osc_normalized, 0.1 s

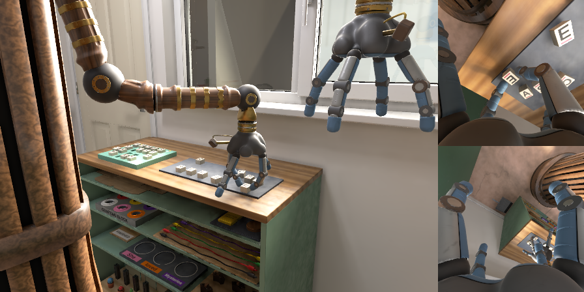R 416 -417 319, 0 0 -100, 0 100 0, 195, tips 0 -110 179, 109 0 179, 0 109 179, -109 0 179. L 519 -34 35, 0 0 -100, -14 99 0, 30, tips 0 25 179, 146 0 158, 0 -25 179, -146 0 157. Base. Camera -180 -648 419, 66 70 -26, 73 -69 -1

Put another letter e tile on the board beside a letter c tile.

[0.000, 0.000, 0.000, 0.000, 0.000, 0.000, -1.00, 0.000, 0.000, 0.000, 0.000, 0.000, 0.000, 0.000, 0.000, 0.000, 0.000, 0.000, 0.000, -0.001, -0.003, -0.007, 0.000, 0.000, 0.000, 0.77, 0.000, -0.013, 0.000, 0.000, 0.000, 0.000, 0.000, 0.013, 0.000, 0.000, 0.000, 0.000, 0.000, 0.000, 0.000]
